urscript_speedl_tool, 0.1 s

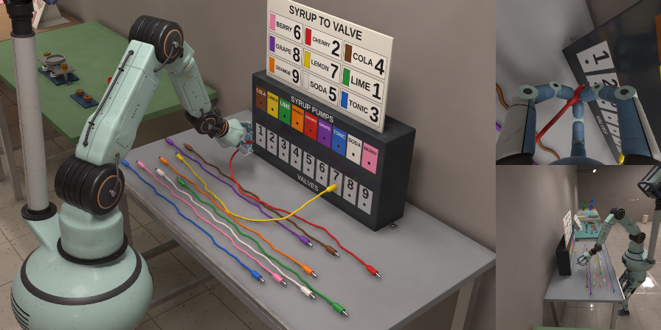R -5 1004 1769, 52 65 55, 86 -37 -36, 12, tips 0 -16 132, 9 5 130, -14 8 133. Base. Camera 1101, 0 52 85, 100 0 0

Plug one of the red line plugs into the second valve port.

speedl(in_tool([-0.055, 0.039, 0.047, -0.34, -0.23, 0.29]), a=5)
rq_move(255)
set_thumb([0.000, 0.000, 0.000])
set_index([0.000, 0.000, 0.000])
set_middle([0.000, 0.000, 0.000])
set_base([0.000, 0.000, 0.00])
